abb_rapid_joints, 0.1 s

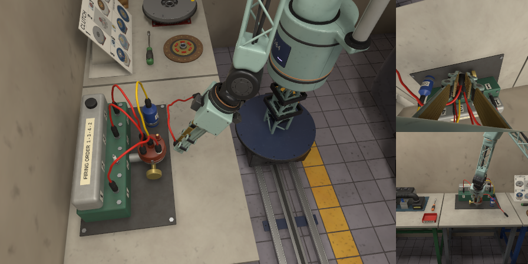R joints -37 43 124 73 -24 -6, 687 336 148, 48 -12 -87, 50 85 16, 20. Torso joints 221. Base. Camera 809 826 991, -19 -51 -84, -94 34 0
MoveAbsJ [-37.3,43.3,124.5,73.4,-24.0,-5.6], vmax, fine, tool0;
g_MoveTo 20.5;
Set_torso [221.4];
Set_base [0.0,0.0,0.0];

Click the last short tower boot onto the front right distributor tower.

MoveAbsJ [-39.2,45.2,127.3,66.5,-39.5,-8.6], vmax, fine, tool0;
g_MoveTo 0.4;
Set_base [0.0,0.2,0.0];
